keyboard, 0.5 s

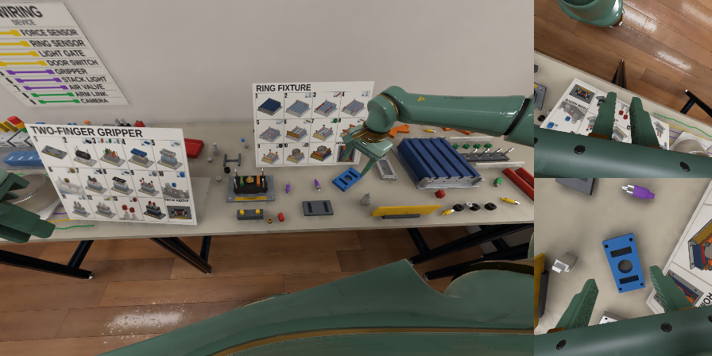R 295 447 399, 0 100 0, -57 0 82, 68. L -347 255 96, 0 100 0, -97 0 -24, 19. Base. Camera 550, 0 80 61, 100 0 0

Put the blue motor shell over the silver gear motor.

R> d11 f56 w9 q2
